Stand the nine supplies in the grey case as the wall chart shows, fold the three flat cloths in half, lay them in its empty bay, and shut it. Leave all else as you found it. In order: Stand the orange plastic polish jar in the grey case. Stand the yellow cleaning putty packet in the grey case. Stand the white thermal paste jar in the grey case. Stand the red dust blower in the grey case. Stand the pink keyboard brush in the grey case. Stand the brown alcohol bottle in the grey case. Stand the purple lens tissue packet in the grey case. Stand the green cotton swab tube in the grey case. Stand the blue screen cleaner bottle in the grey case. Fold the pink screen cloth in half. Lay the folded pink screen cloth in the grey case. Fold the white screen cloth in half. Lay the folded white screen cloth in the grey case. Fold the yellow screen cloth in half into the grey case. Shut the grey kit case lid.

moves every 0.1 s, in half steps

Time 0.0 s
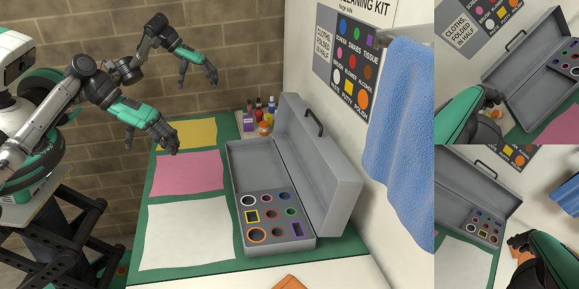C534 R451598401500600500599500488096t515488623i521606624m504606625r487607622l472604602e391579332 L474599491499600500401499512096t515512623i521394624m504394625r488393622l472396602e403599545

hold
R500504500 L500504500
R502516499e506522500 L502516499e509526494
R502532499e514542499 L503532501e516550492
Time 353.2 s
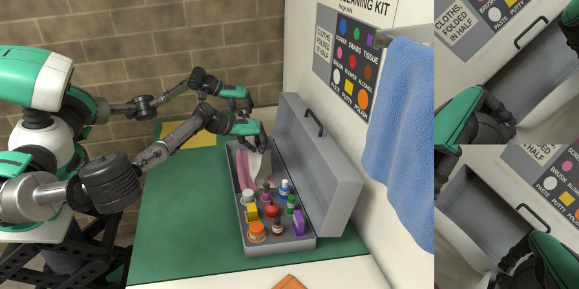C534 R519637446533594505592466522000t515532624i521548625m508547626r487547622l472549609e440592363 L514634493533594500406533509000t516463623i522452625m503456624r487453622l472451609e412637536

R478518498500500504500 L483518500500500506500
R480518497500500506500 L482520498500502506500
R480520497500500506500 L480518499498500507500
R480520497498500507500 L480518499498500507500
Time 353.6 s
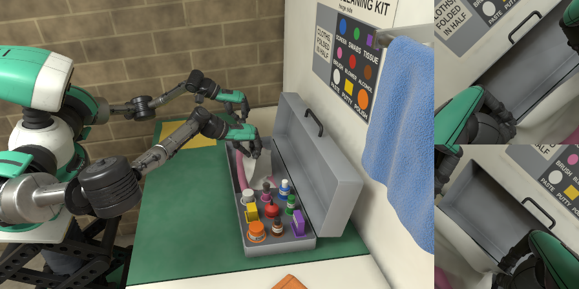C534 R514641446530595505593470522000t515532624i521548625m508547626r487547622l472549609e440593361 L510638493529596500405529509000t516463623i522452625m503456624r487453622l472451609e410638538

R478520498498500507500 L480518499
R480518497500500506500 L483518500500500504500
R480516499500500504500 L485514500500500504500
R484514498500500504500 L487512499500500504500
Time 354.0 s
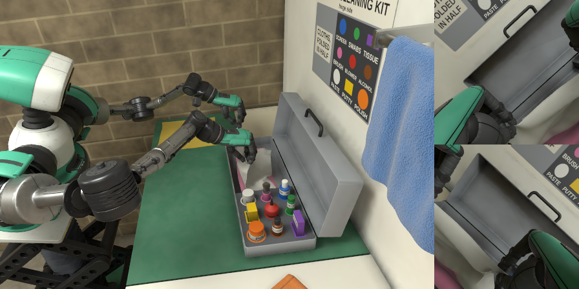C534 R510645446526596504594473522000t515532624i521548625m508547626r487547622l472549609e440594360 L507642493526597499404526509000t516463623i522452625m503456624r487453622l472451609e408639539

R488512498 L489510500e493496509
R493508498499500503500e497492499 L492508501501500502500
R496502500e498492501 L496502500501500502500
hold
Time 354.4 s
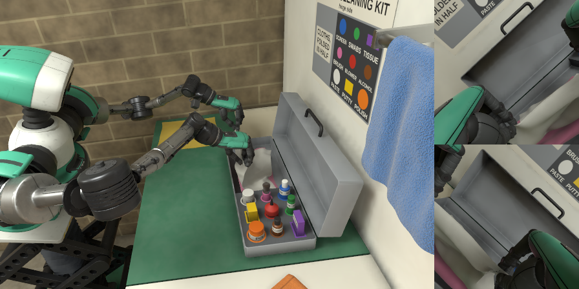C534 R508647446525597504594475522000t515532624i521548625m508547626r487547622l472549609e439593360 L505643493524597500403524509000t516462623i522452625m503456624r487453622l472451609e407639540

R499500498 L500500500
hold
hold
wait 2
R497502499 L498504501
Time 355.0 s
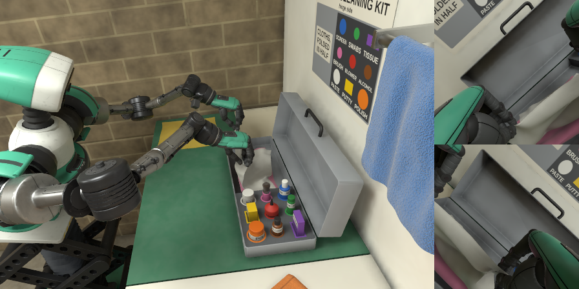C534 R508647445524597504594475522000t515532624i521548625m508547626r487547622l472549609e440593360 L505643493524597500403524509000t516462623i522452625m503456624r487453622l472451609e407639540

R495506498501498502500 L497508499
R493510498 L497514499499502503500
R490512497501500502500 L497516499
R490516497501500502500 L497522499
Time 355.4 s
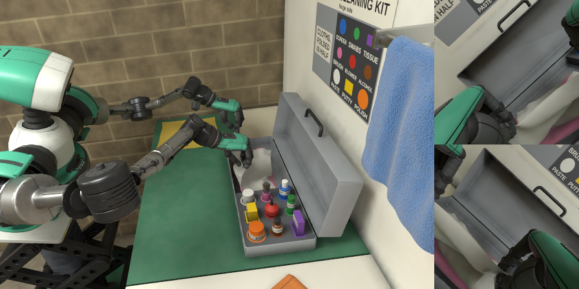C534 R507649445523597504595476522000t515532624i521548625m508547626r487547622l472549609e440594359 L505646492523597499403523509000t516462623i522452625m503456624r487453622l472451609e406640540

R490520497 L499526498
R495522498 L506528498499500498500
R499524498 L511526500499500496500
R504524499501500497500 L513526501500500496500
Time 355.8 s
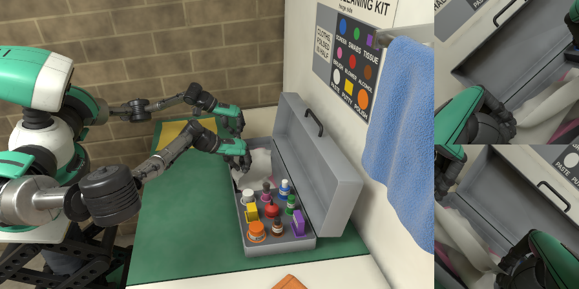C534 R506653445523597505595477522000t515532624i521548625m508547626r487547622l472549609e440596359 L506652492524597498403524509000t516462623i522452625m503456624r487453622l472451609e405642540

R506524500500500496500 L515524500500500496500
R511520500500500494500 L517522500500500496500
R513520501500498494500 L520520501500500496500
R517518500500498496500 L522518500502500493500
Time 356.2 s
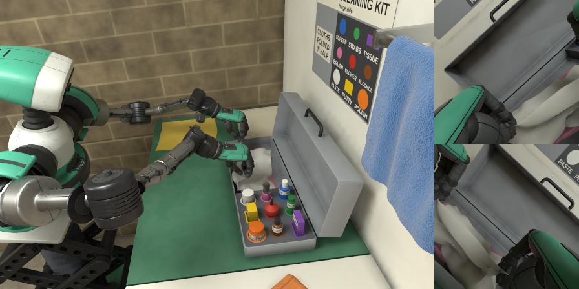C534 R508658445527596505594473523000t515532624i521548625m508547626r487547622l472549609e441599359 L509657492527596499404527509000t516462623i522452625m503456624r487453622l472451609e405644539

R516516498502500495500 L523518499
R518516497502500493500 L523516499500500494500
R519516499500500494500 L524514501500500494500
R520514501500500494500 L524516501500500494500
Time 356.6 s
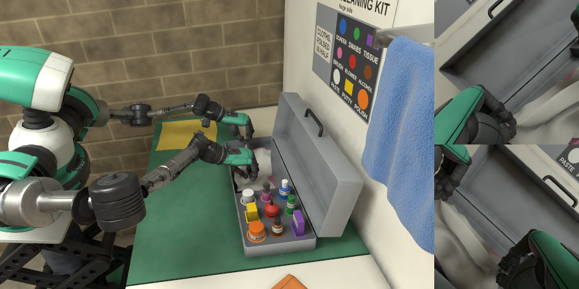C534 R512662445530595505592469523000t515532624i521548625m508547626r487547622l472549609e441602360 L515660492531595499405531509000t516463623i522452625m503456624r487453622l472451609e406646537

R520512501502500493500 L524514501502500493500
R520512501 L526512500
R522510500500500496500 L526510500500498496500
R523508499500500494500 L528510500500500494500
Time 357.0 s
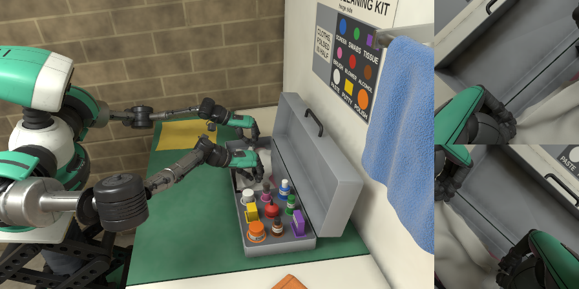C534 R517664445534594506591466523000t515532624i521548625m508547626r487547622l472549609e442604362 L520663492534594499406534509000t516463623i522452625m503456624r487453622l472451609e408647534

R522508500502500493500 L526510500502500493500
R519508499 L524508501
R517506500500500496500 L520506501500500496500
R513504499 L513506501
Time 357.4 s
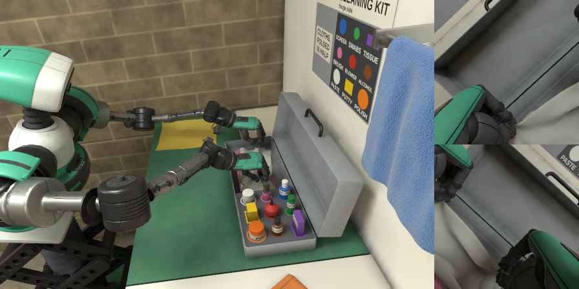C534 R521666445537593506590463523000t515532624i521548625m508547626r487547622l472549609e442606364 L526665492537593500408537510000t516463623i522452625m503456624r487453622l472451609e410647531

R508502499 L509504501500500496500
hold
R500500500 L502500499
hold
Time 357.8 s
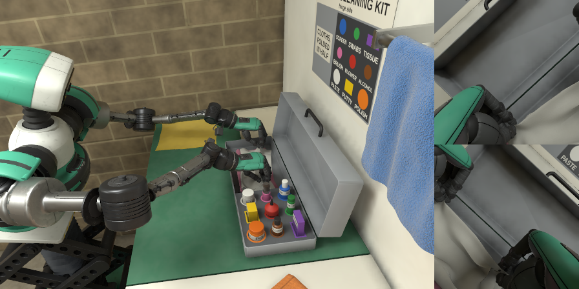C534 R522666445538592506590462523000t515532624i521548625m508547626r487547622l472549609e443607364 L527665492539592500408539510000t516463623i522452625m503456624r487453622l472451609e411648530

hold
hold
R502500499501500497500 L501500502
R506500498
R508500499 L503500501
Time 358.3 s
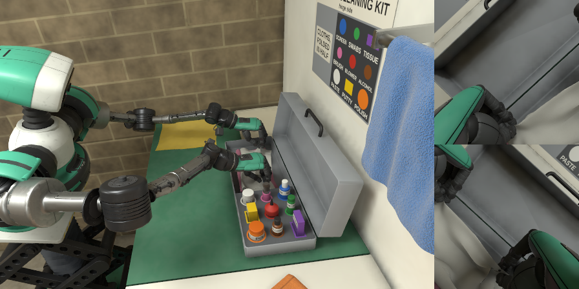C534 R523667445539592506589461522000t515532624i521548625m508547626r487547622l472549609e443607364 L527666492539592500408539510000t516463623i522452625m503456624r487453622l472451609e411648530

R511500500499502498500 L504500500
R513500499 L507500502499498498500
R513500499499500498500 L505500502
R510500498501500497500 L503500501
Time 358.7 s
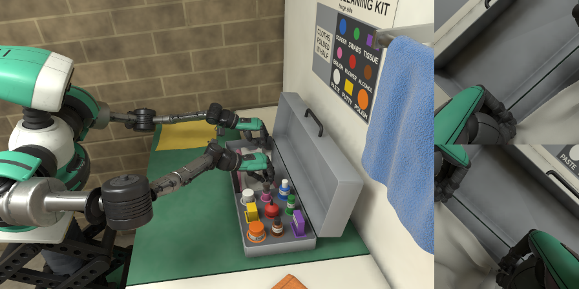C534 R525667445539592506589460522000t515532624i521548625m508547626r487547622l472549609e443608366 L528666492540592500409539509000t516463623i522452625m503456624r487453622l472451609e411648529

R506500500 L502500499
hold
hold
hold
R499498498t503529488i498485492m497492495r500502500l499502500 L500498500t503474488i497515493m502503498r500497500l500498501
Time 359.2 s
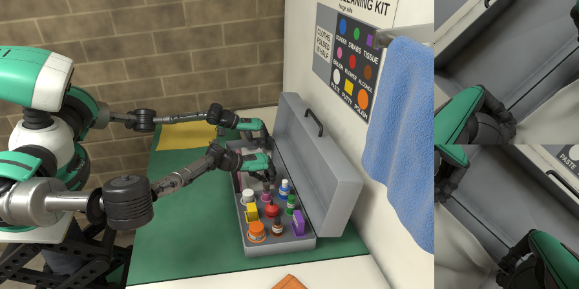C534 R526667445540591506589459522000t515532624i521548625m508548626r487547622l472549609e443608366 L529666492540592500409540509000t516463623i522452625m503456624r487453622l472451609e411648529

R499496498t501513496i500503500m497504499r500511501l498509501 L500496500t501490496i499499499m500491501r499489501l498490502
Rt500494500i500518501m497521500r500521501l499520501 Lt499510500i500481501m499478502r499481501l499479501
R500496500t500485501i500521501m499524500r500522501l500521500 L500496500t499518502i500478501m500474503r500480500l501479499
R501496502t500482502i499518500m499519500r501512499l501513499 L500496500t499521502i499482500m501483500
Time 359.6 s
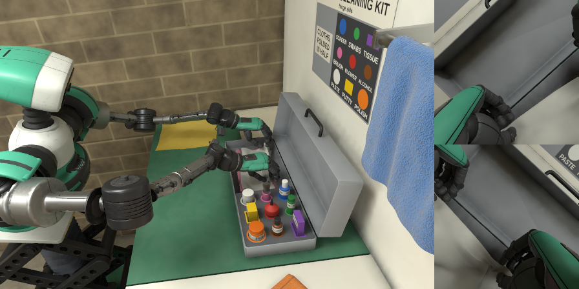C534 R526666445540591506589459521021t515529623i521564626m504566626r487567623l471568610e443608366 L529665492540592500409540509019t515470623i522436626m503436626r487435623l471432610e412648529

R501494502t500490501i500511499r500508498l501508499 L500496500t500511501i499489499m501490499r501491499l502492499
R498496501t500497500l501505499 L498496501i499495499r500495499
R497496499i500502500r500503500 L498496501i500498500
L499496498l500499500
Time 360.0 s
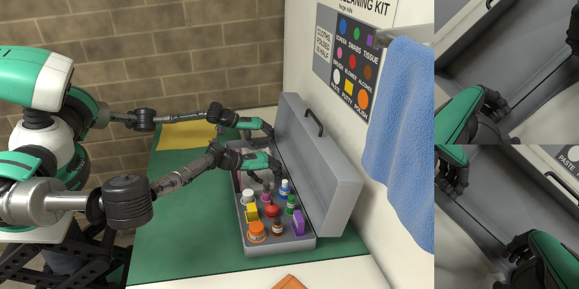C534 R526666445540591506589459522040t515519624i521574625m504574625r487574621l472576609e443608366 L529665492540592500409540509040t515481624i521426625m504426625r487426621l473424609e412648529

R500496500 L499496498
R500496500 L499496498
L500496500
R498496501 L500496500
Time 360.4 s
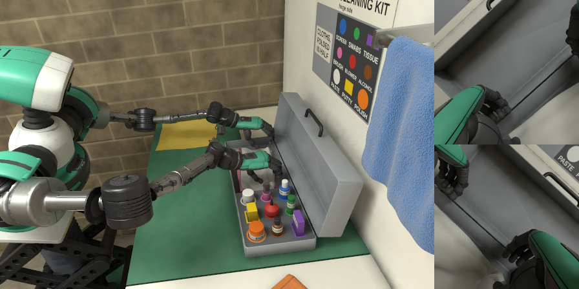C534 R526665445540591506589459522040t515519624i521574626m504574625r488574622l473577609e443607366 L529664492540592500409540509040t515481624i521426625m504426625r487426621l473423609e412647529

hold
hold
R500500500
R500498500 L498496501
R498486501 L496484501498500501500
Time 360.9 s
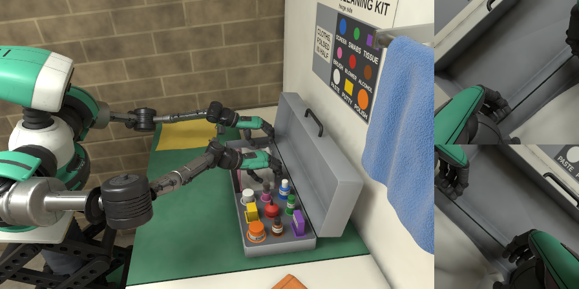C534 R526665445540591506589459522040t515519624i521574626m504574625r488574622l473577609e443607366 L529664492540592500409539509040t515481624i521426625m504426625r487426621l473423609e412647529

R496468500503500503500 L492466501496500501500
R489450500507500506500 L484448504493502503500
R481438501507498508500 L473440508491502506500e497474525
R465440505504500511500 L456444515496500510500
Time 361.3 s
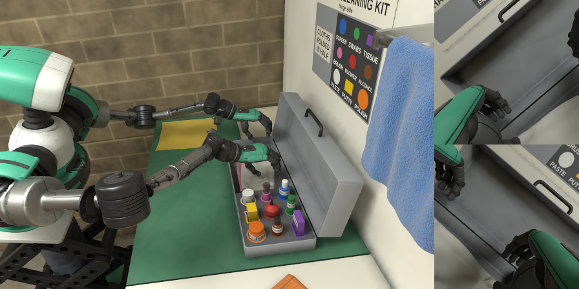C534 R524656445537592510590462520040t515519624i521574626m504574625r488574622l473577609e442603363 L526655493538593496408538508040t515481624i521426625m504426625r487426621l473423609e412644532

R454450510501502513500 L443454518499500513500
R445458513497502514500 L435460521501500513500
R441460513497502514500e493464498 L433462522501500513500
R439460514497502514500e491462499 L433464522501500514500
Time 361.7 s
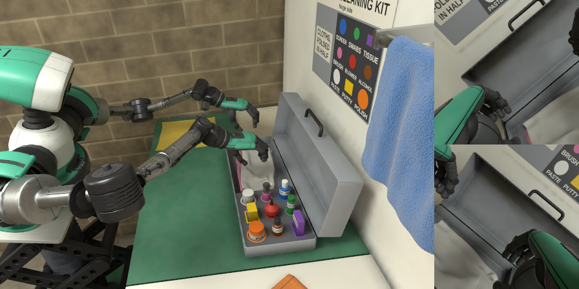C534 R513647448529595509594470519040t515519624i521574626m504574625r488574622l473577609e440596361 L513646497530595496405530507040t515481624i521426625m504426625r487426621l473423609e407640540

R441462513496502512500 L435466521500502515500
R451468511496502510500 L447470519501502513500
R464480508497502510500 L460480514502500510500
R482488503 L479490506500500506500
